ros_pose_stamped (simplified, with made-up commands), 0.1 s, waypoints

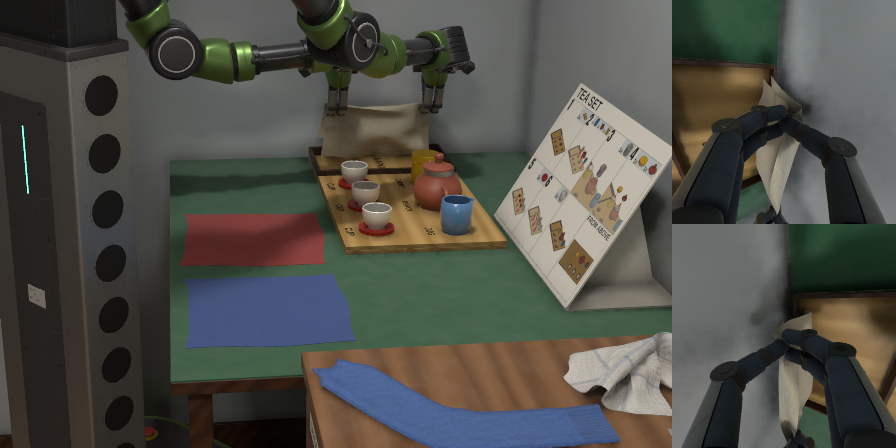R 797 -90 128, 32 36 -88, -59 -65 -48, 0, tips 0 -5 141, 12 6 144, -12 6 144. L 642 47 128, 32 36 -88, 59 65 48, 0, tips 0 4 141, 12 -6 144, -12 -6 144. Base. Camera -1157 -1455 763, 72 59 -36, 64 -77 2
right_pose: {position: {x: 0.7969, y: -0.0899, z: 0.1282}, orientation: {x: -0.904, y: 0.348, z: -0.087, w: 0.231}}
right_gripper: {position: 0.0000}
right_thumb: {thumb_x: 0.0000, thumb_y: -0.0047, thumb_z: 0.1413}
right_index: {index_x: 0.0115, index_y: 0.0063, index_z: 0.1444}
right_middle: {middle_x: -0.0115, middle_y: 0.0064, middle_z: 0.1441}
left_pose: {position: {x: 0.6417, y: 0.0467, z: 0.1280}, orientation: {x: 0.347, y: 0.905, z: 0.231, w: 0.089}}
left_gripper: {position: 0.0000}
left_thumb: {thumb_x: 0.0000, thumb_y: 0.0036, thumb_z: 0.1412}
left_index: {index_x: 0.0115, index_y: -0.0057, index_z: 0.1438}
left_middle: {middle_x: -0.0115, middle_y: -0.0064, middle_z: 0.1441}
base: {forward: 0.0000, left: 0.0000, turn_left: 0.000}

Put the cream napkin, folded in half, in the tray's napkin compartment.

right_pose: {position: {x: 0.7857, y: -0.1033, z: 0.1138}, orientation: {x: -0.904, y: 0.348, z: -0.088, w: 0.232}}
right_thumb: {thumb_x: 0.0000, thumb_y: 0.0130, thumb_z: 0.1312}
right_index: {index_x: 0.0115, index_y: -0.0089, index_z: 0.1371}
right_middle: {middle_x: -0.0115, middle_y: -0.0090, middle_z: 0.1369}
left_pose: {position: {x: 0.6299, y: 0.0342, z: 0.1140}, orientation: {x: 0.347, y: 0.907, z: 0.222, w: 0.087}}
left_thumb: {thumb_x: 0.0000, thumb_y: -0.0139, thumb_z: 0.1305}
left_index: {index_x: 0.0115, index_y: 0.0087, index_z: 0.1367}
left_middle: {middle_x: -0.0115, middle_y: 0.0094, middle_z: 0.1361}
base: {forward: -0.0001, left: 0.0000, turn_left: 0.001}
